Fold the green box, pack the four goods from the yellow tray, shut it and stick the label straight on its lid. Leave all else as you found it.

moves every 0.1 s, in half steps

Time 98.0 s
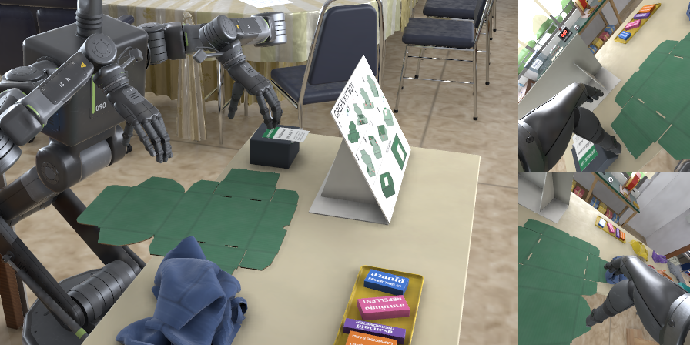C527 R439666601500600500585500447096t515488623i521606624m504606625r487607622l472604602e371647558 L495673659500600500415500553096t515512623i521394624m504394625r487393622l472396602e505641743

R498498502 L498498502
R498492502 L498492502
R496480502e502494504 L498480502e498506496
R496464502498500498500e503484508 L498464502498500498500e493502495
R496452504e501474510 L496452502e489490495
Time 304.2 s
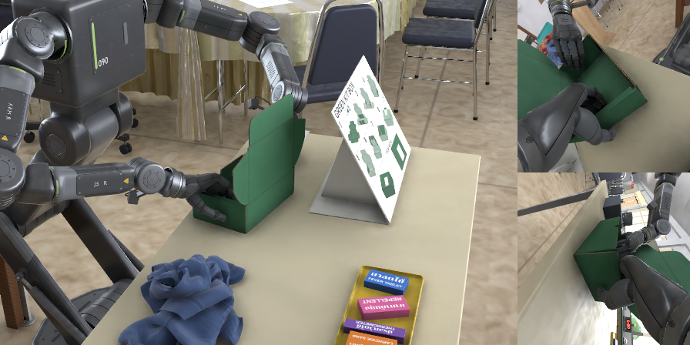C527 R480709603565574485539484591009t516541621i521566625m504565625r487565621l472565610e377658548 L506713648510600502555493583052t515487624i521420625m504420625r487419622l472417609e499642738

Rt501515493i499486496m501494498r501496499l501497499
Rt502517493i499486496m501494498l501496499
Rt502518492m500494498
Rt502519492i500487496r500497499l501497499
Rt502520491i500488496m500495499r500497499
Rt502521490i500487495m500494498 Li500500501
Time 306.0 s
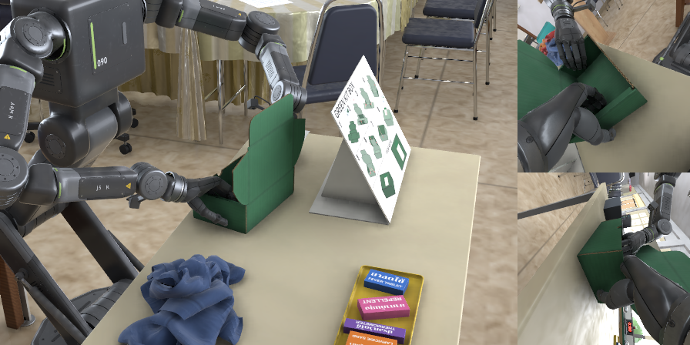C527 R480712604566574488537482591008t514537623i521559625m504561625r487562621l472563609e379657548 L506713648510599502555493583052t515487624i521420625m504420625r487419622l472417609e499642738

R504528496t502504499
Rm500501500
hold
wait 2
Rt502504499i500501500
R503520494
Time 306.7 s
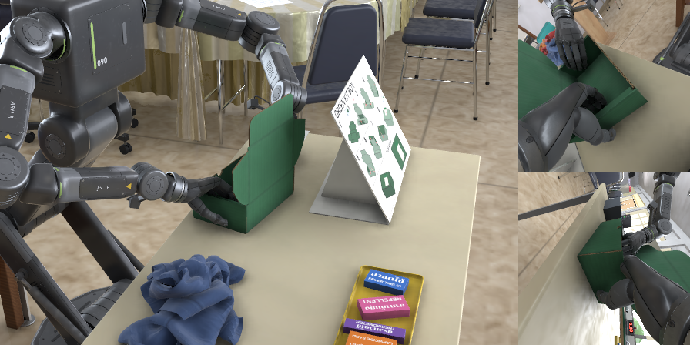C527 R480712604565575488537482591009t514536624i521559624m504562625r487562621l472562609e379657548 L506713648510599502555493583052t515487624i521420625m504420625r487419622l472417609e499642738

R503512494 Li502499501
R504504496i500499500m500499500
R504498496
R504496498
Rt500504499i500498500
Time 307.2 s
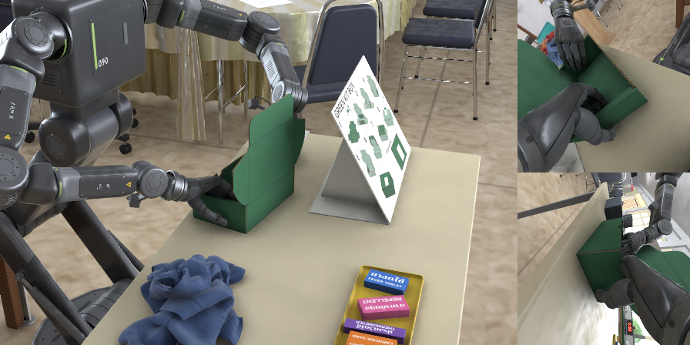C527 R481711604565574486537484591008t516538623i521560625m504561625r487562621l473562609e378657548 L506712648510600502555493583052t515487624i522420626m504420625r487419622l472417609e499642738

Rt499503499 Li501499500
hold
R502500500500500500500t499504499i500497499m500499500 Li500499500
R502498500503502510500t499507498i500495499l500499500
R504498500504504524500m500498499
R504496502507504531500t499507497 L499514506
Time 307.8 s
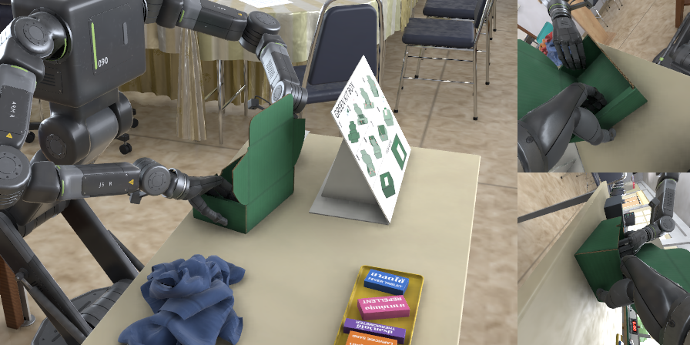C527 R481711603559579486540486591006t515539623i521559625m504561625r487562621l473562609e381656547 L506713648510599502555493583052t515487624i521420625m504420625r487419622l472417609e499642738

R502496502507504533500t499506498l500498500
R500498502507504533500t499504499m500499500
R500498502507506531500
R500498502507506531500 L498510504
R500498502507504533500t501505499 L496506502i501500501
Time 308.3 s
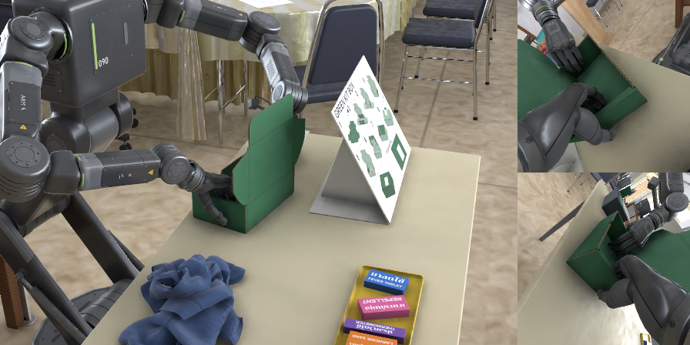C527 R480711604533594490547492588006t513539623i521559625m504560625r487562621l473561609e391651546 L506713649510600502555493583052t515487624i521419625m504420625r487419622l472417609e499642738

R508498497506498523500 L500504500504496498500
R519498490503492510500 L504504498504492498500
R532500481500488500500 L510506495502486498500i500499501
R544500475500484498500 L513506493502482498500
R550500473500480500500 L515506490502480498500i499498500
